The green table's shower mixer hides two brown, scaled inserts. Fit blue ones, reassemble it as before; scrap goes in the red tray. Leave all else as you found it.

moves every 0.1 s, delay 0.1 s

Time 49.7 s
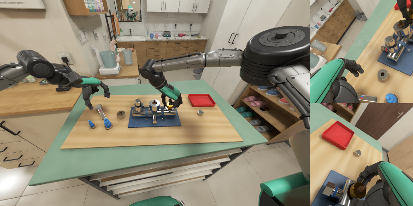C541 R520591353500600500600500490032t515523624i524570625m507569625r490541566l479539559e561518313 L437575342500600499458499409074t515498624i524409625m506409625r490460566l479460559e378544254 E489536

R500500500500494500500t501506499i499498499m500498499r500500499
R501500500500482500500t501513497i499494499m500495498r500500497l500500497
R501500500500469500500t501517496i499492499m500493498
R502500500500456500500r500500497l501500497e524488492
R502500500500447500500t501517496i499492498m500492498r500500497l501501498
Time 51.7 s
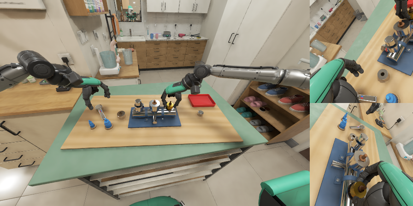C541 R521591354501600501404501527029t515526624i523570625m506569625r490542556l478542551e604525293 L437575342500600499458499409074t515498624i524409625m506409625r490460566l479460559e378544254 E489536

R500500500499445500500e468509528
R500500499499441500500
R500499499499440500500
R499499499499440499500e447505529
R499499499499440499500
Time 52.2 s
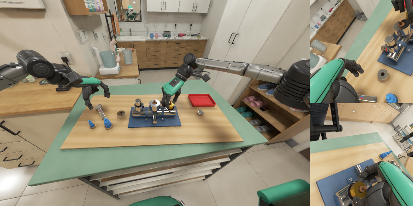C541 R521591353499600501430500428029t514526624i523570625m506569625r490542556l478542551e583530308 L437575342500600499458499409074t515498624i524409625m506409625r490460566l479460559e378544253 E489536

R499499499500440498500e446499519
R499499499500441498500
R500498499500448498500
R500498499500459499500e475495504
R500499499500475499500
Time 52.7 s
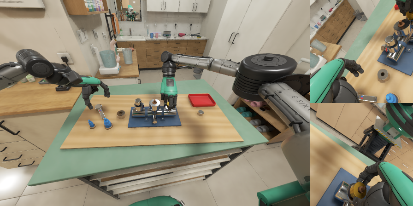C541 R520591353500600500509500400029t514525624i523569625m506568625r490542556l478542551e565530314 L437574342500600499458499409074t515498624i524409625m506409625r490460566l479460559e378544253 E489536

hold
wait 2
Rt500510498i500495499m500495498
R500498499501501500500t500502500i500499500m500499500
R500499499501504500500t500499500i500501500m500501500
R500499499500509500500t500499500i499502500m500502500
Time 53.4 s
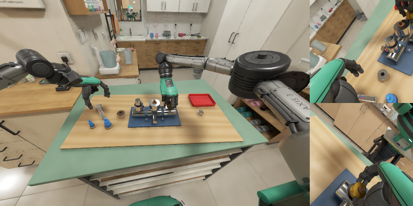C541 R520591353500600500523500403031t514523625i524569625m506569625r490542556l478542551e562529314 L437574342500600499458499409074t515498624i524409625m506409625r490460566l479460559e378544254 E489536

R501500500500523501500t500499500i500502500m500502500
R501500500500538501500t500498500i500503500m500503500e523502496
R502500500500550501500t500497500m500503500
R501500500500556501500i500501500
R501500500500558501500m500502500r500499502l500499501e550500483
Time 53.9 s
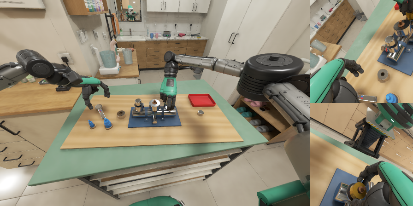C541 R520591353500600500468500405038t514520625i524573625m506573625r490542556l478542551e574531312 L437574342500600499458499409074t515498624i524409625m506409625r490460566l479460559e378544254 E489536

R501500499500559501500t501499500i500501500r500497503l501497503
R501499499500559501500t501500500r500499506l500499504e552494473
R501500500500559502500r500499504l500499503
R501500500501558502500r500500503l501499506e543490468
R502500499501557501500r500500502
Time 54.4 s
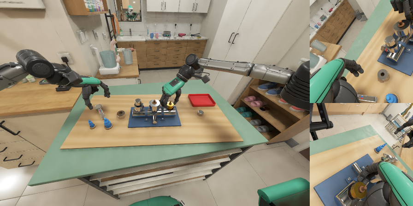C541 R521591354501600500403501477040t515519625i524574625m506574625r490540562l478540555e597528299 L437574342500600499458499409074t515498624i524409625m506409625r490460566l479460559e378544254 E489536

R501498499501552502500r500500502
R500500499501547502500r500500502
R500500500501544501500r500500502
R499500499500542500500r500500502
R499500499500540500500e503502498
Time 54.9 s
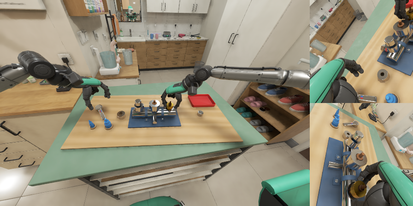C541 R521592354500600500418500558040t515519625i524574625m506574625r490540565l479539559e605523291 L437575342500600499458499409074t515498624i524409625m506409625r490460566l479460559e378544254 E489536

R499500499500541500500
R500500500500546500500
R499498501501550500500
R499499500501554500500
R498499500501557500500
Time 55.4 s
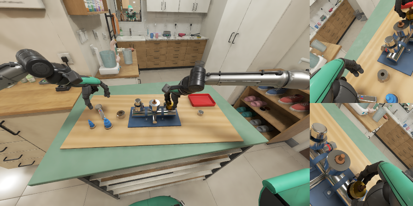C541 R521591353500600499473501596040t515519625i524574625m506574625r490540566l479539559e603523293 L437574342500600499458499409074t515498624i524409625m506409625r490460566l479460559e378544254 E489536

R499500500500558499500e454493532
R499500500500559499500
R499500499500559499500e451498526
R499500499499559499500
R499500499499558499500e453499517
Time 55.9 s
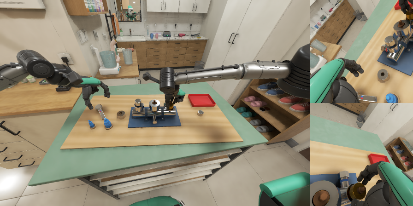C541 R520591354499600501566500576040t515519625i524574625m506574625r490540566l479539559e583522307 L437575342500600499458499409074t515498624i524409625m506409625r490460566l479460559e378544254 E489536

R499500498499556500500e455488511
R499499499499549500500e462485506
R499498499499539500500e471487503
R500499499499522500500
hold
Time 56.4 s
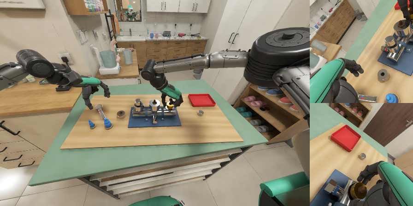C541 R520591353500600500600500494040t515519625i524574625m506574625r490540566l479539559e562517313 L437574342500600499458499409074t515498624i524409625m506409625r490460566l479460559e378544254 E489536

R501499499499501500500
R500500499
Rt500502500m500499500
R499500500500500500500t500506500i500495500m500495500
R500499500500501500500
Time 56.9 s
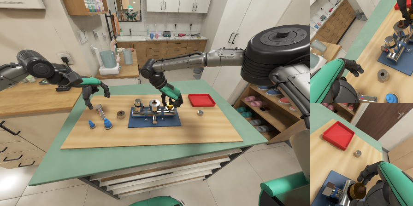C541 R520591353500600500600500491039t515520625i524574625m506574625r490540566l479539559e562518313 L437575342500600499458499409074t515498624i524409625m506409625r490460566l479460559e378544254 E489536

Rt500506500m500495500
R501500500500500500500t500500499i500495500m500496500
R500500500500498500500t501507499i500498500m500498499
R500500500500497500500t501514497i499496499m500495498r500501498l500501498
R500500500500488500500t502521495i499494498m500493497r500500497l501500497
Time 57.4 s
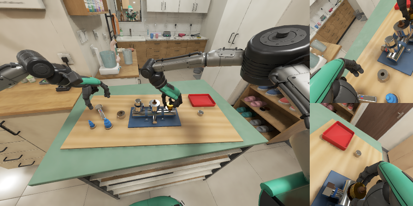C541 R520591353500600500600500492031t515523625i524569626m506569625r490540566l479539559e562518313 L437574342500600499458499409074t515498624i524409625m506409625r490460566l479460559e378544254 E489536

R501500500500475500500i499493498e511491496
R502499500500460500500i499491498m500491497r500500497l501500497
R502499500500449500500r500500497e529485489
R502500500500443500500l500500498
R502500500500441499500r500500497l500500498e544491482
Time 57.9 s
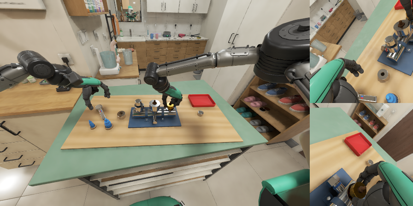C541 R520591354500600500587500549029t516524625i523569625m507568625r490540561l480539555e573512309 L437575342500600499458499409074t515498624i524409625m506409625r490460566l479460559e378544254 E489536

R502500500500441499500
R501500500500440500500t500519495i500492498m499493498r500501497l500501498e554511476
R501500500500440500500
R501500500500440501500e551526471
R501500500500443501500t499519495i499492498r499501499l500501499
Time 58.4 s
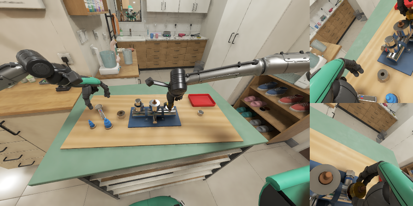C541 R520591353501600500503500600029t516525625i524569625m506568625r491541557l479540552e597517297 L437574342500600499458499409074t515498624i524409625m506409625r490460566l479460559e378544254 E489536

R502500500500448501500
R502500500500453500500
R501500500500457500500t499517495i499490498m500491497r500501499l500501499
R501500500499459501500e501503499
R501500501499460501500
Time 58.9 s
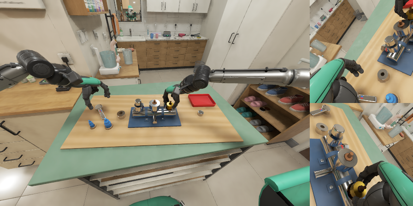C541 R521591354501600500433501574029t515526624i524570625m506569626r490541557l478541552e605522290 L437575342500600499458499409074t515498624i524409625m506409625r490460566l479460559e378544254 E489536

R501500501499458500500
R500500500500456500500
R500500500499452501500e482511519
R500500500499447500500
R500499500499442500500
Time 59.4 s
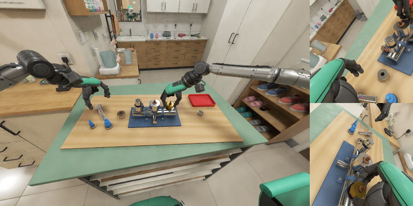C541 R521591354501600501400501509029t514526624i524570625m506570625r490542556l478542551e601527296 L437575342500600499458499409074t515498624i524409625m506409625r490460566l479460559e378544254 E489536

R500498499499440499500e455507531
R499498499499440499500
R499497499500440499500e446501526
R499497499500440499500
R499497499500440499500t503517496i498492498r500501500e449498516
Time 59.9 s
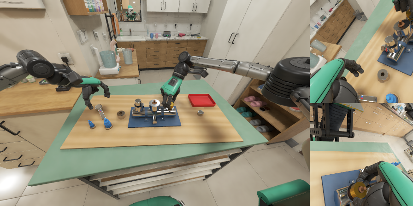C541 R520590353499600501449500414029t513525624i524569625m506569626r490542556l478542551e575530311 L437575342500600499458499409074t515498624i524409625m506409625r490460566l479460559e378544254 E489536

R498497499499445498500
R499497500500455498500
R499497500500469499500
R500499500500484499500
hold
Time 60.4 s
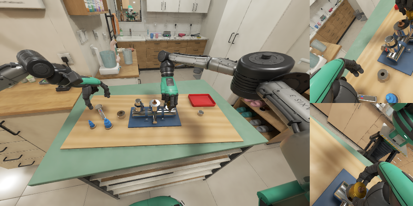C541 R520589353499600499522500403029t514525624i524569625m506569625r490543556l478542551e562529315 L437574342500600499458499409074t515498624i524409625m506409625r490460566l479460559e378544254 E489536

R501500500
hold
R500499500501502500500 L501499500
R500497500501514500500e507498499 L509497501
R501495501500527500500 L520493503
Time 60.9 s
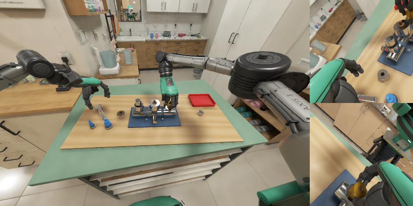C541 R520589353500600500522500402029t514525624i524569625m506569625r490543556l478542551e562529314 L438574342500600499458499409074t515498624i524409625m506409625r490460566l479460559e378544254 E489536

R502491501500525501500 L536492506
R501486500500513501500 L549493509
R500478500500508501500e506488498 L556496510e525498536
R500472500500511500500 L556497510e528497536
R505471503500523500500 L556498509e532497535
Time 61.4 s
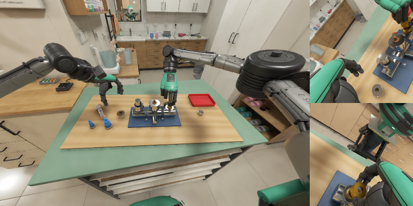C541 R520584354500600500493500400029t514525624i524569625m506569625r490543556l478542551e566527313 L455572345500600499458499409074t515498624i524409625m506409625r490460566l479460559e386544266 E489536

R511475508500533501500 L557500509e535499533
R522486518500541501500 L558502509e537499531
R531498526500544501500 L557504509e539499529
R536512531500545501500 L553506509
R535522531500545501500 L546507508
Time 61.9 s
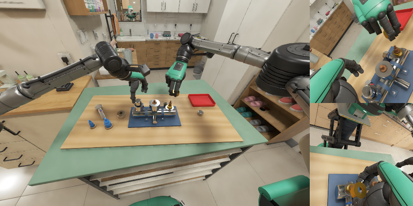C541 R530575362500600500434500424029t514525624i524569625m506569625r490543556l478542551e580525309 L486572351499600499458498409074t515498624i524409625m506409625r490460566l479460559e408543285 E489536

R532532528501544501500 L533509506
R528539524501544501500e532513483 L520510503
R522545518501544501500e532511481 L509507501
R517548514501544501500
R510547509501540501500
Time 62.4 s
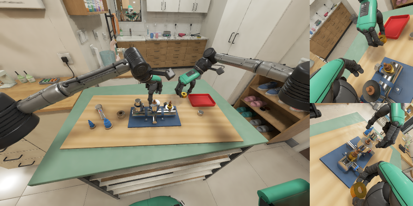C541 R544593374499600500400499491029t514525624i523569625m506569625r490543556l478542551e595532301 L499576353499600499458499409074t515498624i524409625m506409625r490460566l479460559e416544289 E489536

R506542505501534501500
R501532501501523500500
R500522499501512500500
R499511499501504500500
hold
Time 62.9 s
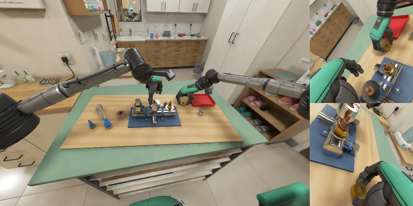C541 R546609376499600500406499534029t514525624i523569625m506569625r490543556l478542551e600535297 L499577353499600499458499409074t515498624i524409625m506409625r490460566l479460559e416544289 E489536

R499500500501500500500
hold
hold
Rt501510498i499495499m500495498 L499517500t500495500i500505500m500505500
R500500500500501500500t500501500i500499500m500499500 L499532500t500489500i500511500m500511500
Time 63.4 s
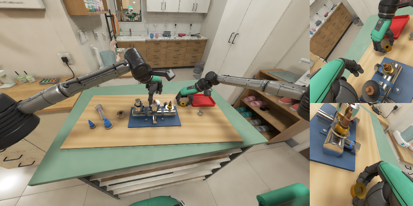C541 R546610376499600501406499535029t514525624i523569625m506569625r490543556l478542551e600536297 L499577353499600500458499409074t515498624i524409625m506409625r490460566l479460559e416545289 E489536

Rt500499500i500501500m500501500 L499536500t500488500i500512500m500512500
R500500500500502500500t500499500i500502500m500502500 L499524500t500489500i500511500m500511500
Rt500499500i500503500m500502500 L500512500t500498500i500501500m500501500
R500499499t500498500i500503500m500503500 L500504500t500493499i499503499m500502499r500499498l500500499
R500495499t500494500i500505500m500505500r500498502l500499501 Lt501486498i499506499m500505498r500500497l500500497
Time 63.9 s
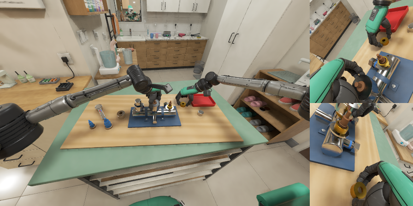C541 R546610376499600501407499537034t514522625i524571626m506571626r490543556l478542551e601536297 L498589353499600499458499409052t515487625i524421625m506421626r490460566l479460559e415550287 E489536

R500489500t501495500r500499504l501498505e501492499 Lt501484498i499507499m500507498
R500482500500501500500t501497500l500499504 Lt502483498i499510500m500509499r500500497
R499476500500502500500r500499507l501498504 L500498500i499511499r500500497l501499498
R498465498500505500500r500499505l501498503 L500490500l501499498e499492501
R495455495499508500500r500499505l501499503 L500480500t501483497r500500497l501499498
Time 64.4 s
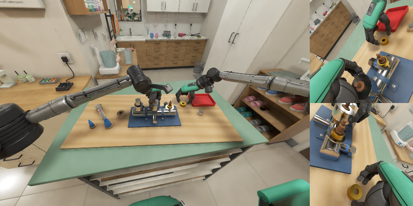C541 R546602375499600501408499538044t515517625i524576626m506576626r490541562l479539556e603531295 L499589353499600499458499409049t515486624i524421625m506422625r490460561l479460555e415550287 E489536

R490451490499510500500 L500465500t501482497i499509499l500500498
R484455484499511500500l500500501 L499456500
R477461478500511500500l500500501 L493455502r500499497l500500498
R472467474500511500500l500500501e506483489 L484462505
R467475471499511500500e503481491 L469474509
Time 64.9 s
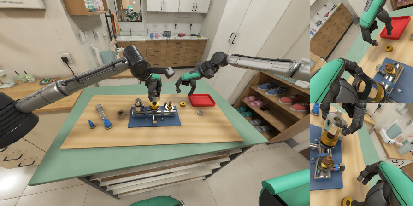C541 R540582370499600501415499553044t515517625i524576626m506576626r490540566l479539558e607524290 L498573353499600500458499409049t515486624i524421625m506422625r490460559l479459553e415543289 E489536

R464483469499511500500e500484495 L456486513r500499499l500499499
R466495470499510500500e498488498 L448500515
R471502475499510500500e498492500 L447508516
R481509483499508500500e497498503 L448517515r499498499
R489510490499505500500e498501503 L450522515
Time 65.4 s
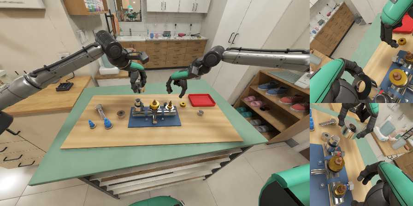C541 R523576355500600500427500568044t515517625i524576626m506576626r490540566l479539559e607517288 L475568360500600499458499409049t515486624i524421625m506422625r490458556l478458551e403542282 E489536

R496507496e499502502 L451526514
R498502498500501500500e500502501 L453529514
L456533512
L459537511
L464542509
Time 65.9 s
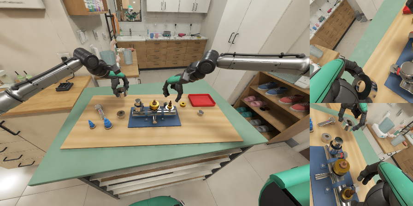C541 R521579354500600500429500571044t515517625i524576626m506576626r490540566l479539559e606518288 L451583367500600499457499410049t515486624i524421625m506422625r490457556l478458551e395549275 E489536

L469545509
L478545506e498514494
L486542503501500501500e499512495
L493532501
L498521500
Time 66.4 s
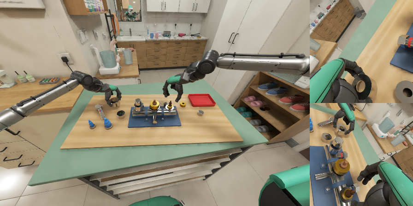C541 R521579353500600500429500571044t515517625i524576626m506576626r490540566l479539559e606518288 L439604371500600499457499410049t515486624i524421625m506422625r490457556l478458551e394556272 E489536

L500510500
hold
hold
Lt500483498i500509499
hold
R500506501501500502500t500506500i500495500m500495500 Lt500491499i500505499m500504499
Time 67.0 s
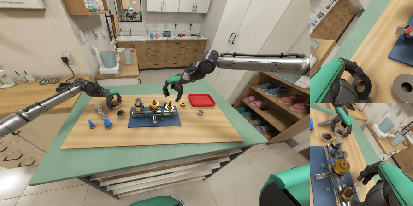C541 R521578354500600500429500571044t515517625i524576626m506576626r490540566l479539559e606518288 L439608371499600500457500410049t515486624i524421625m506422625r490457556l478458551e395557272 E489536

R499516500504500505500 Lt501500500i499500500m500501500
R499523499505500506500i500495500m500495500 L500500500500501500500t500501500i499499500m500499500
R499524498505500504500t500505500i500494500m500494500e507517497 L500500499500502500500t500501500i499498500m500498500
R499518500503500502500t500504500i500494500m500495500 L500497499t500502500i500498500m500497500
R500511500t500505500i500494500m500494500 L500493500t500502500i500497500m500497500
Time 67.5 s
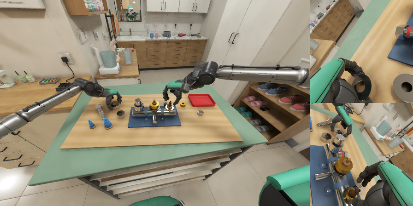C541 R520586354494600506430492571032t515523625i524570626m506570626r490540566l479539559e608523287 L439608371499600500456500410053t515488624i523420625m506420625r490457556l478458551e395557272 E489536

R500504500t500505500i500494500m500494500 L500486501t500505500i500495500m500494500r500502504l501502502
Rt500505500i500494500m500494500 L500480500t500504500m500496500r500501503l501503503
Rt500505500i500494500m500494500 L498473496m500497500r500502507l500502505
R500500500t500505500i500494500m500494500 L494466488t500501500l500501504
Rt500505500i500495500m500495500 L487466476r500500504
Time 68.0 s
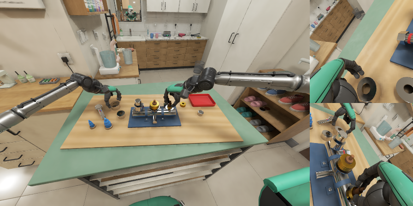C541 R520589354494600507430491571015t515531625i524560626m506561626r490540566l479539559e609525287 L439600370499600500456500410063t515492624i523414625m507415625r490459560l479461554e394555272 E489536

Rt500505500 L479472462499499500500r500500502l501500502
Rt500503499i500498499m500499499 L473484452r500500502l501500502
Rt500507497i499497498m500497498r500500499l500500499 L471493447e467490451
Rt501511496i499495498m500495497r500500497l501500497 L472501449r500500502l500500502
Rt501511496i499494498 L473506452r500501501
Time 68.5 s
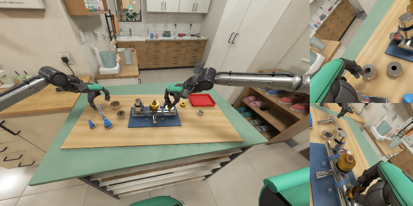C541 R520589354494600507430491571008t515534625i524556625m506557625r490540566l479539559e609525287 L429589352499600500457500410064t515493624i523414625m507414625r490459565l479461558e380550256 E489536

R500496500r500500497 L479509461499499499500
R500492500m500494497r500500497l501500497 L485510472
R500485500 L492509485
R501478500500501500500r500500497 L497505494
R505474502500502500500r500500497l500501498
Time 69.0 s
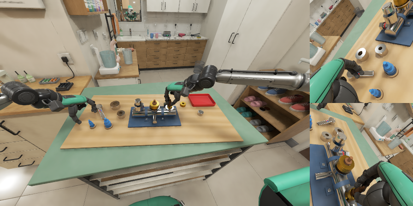C541 R520586354494600507430491571006t515535624i524556625m506557625r491540561l480539554e609524287 L419593335500600500458500409064t515493624i523414625m507414625r490460566l478461560e372546237 E489536

R514475506500503500500
R527480513500504500500
R540487519500504500500t502510497r499501498l500501499e511502484
R549495523500505500500
R552500525500505500500
